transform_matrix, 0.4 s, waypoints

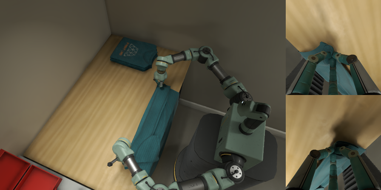R 570 -297 88, 4 0 -100, -100 0 -4, 2, tips 0 -5 147, 5 8 145, -11 6 144. L 580 300 89, 4 0 -100, 100 0 4, 1, tips 0 4 146, 7 -8 146, -8 -6 141. Base. Camera 334 553 1297, 22 -50 -84, -93 -37 -3
right matrix: -0.002 -0.999 0.039 0.570 -1.000 0.002 0.005 -0.297 -0.005 -0.039 -0.999 0.088; gripper: 0.002; thumb: 0.000 -0.005 0.147; index: 0.005 0.008 0.145; middle: -0.011 0.006 0.144
left matrix: 0.004 0.999 0.040 0.580 1.000 -0.004 0.000 0.300 0.000 0.040 -0.999 0.089; gripper: 0.001; thumb: 0.000 0.004 0.146; index: 0.007 -0.008 0.146; middle: -0.008 -0.006 0.141
base: 0.000 0.000 0.000

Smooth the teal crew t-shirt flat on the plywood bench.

right matrix: -0.005 -1.000 0.015 0.604 -1.000 0.005 0.006 -0.297 -0.006 -0.015 -1.000 0.066; gripper: 0.033; thumb: 0.000 0.023 0.125; index: -0.025 -0.015 0.115; middle: 0.019 -0.011 0.119
left matrix: 0.004 1.000 0.019 0.613 1.000 -0.004 0.003 0.301 0.003 0.019 -1.000 0.068; gripper: 0.027; thumb: 0.000 -0.022 0.126; index: -0.024 0.014 0.115; middle: 0.013 0.007 0.124
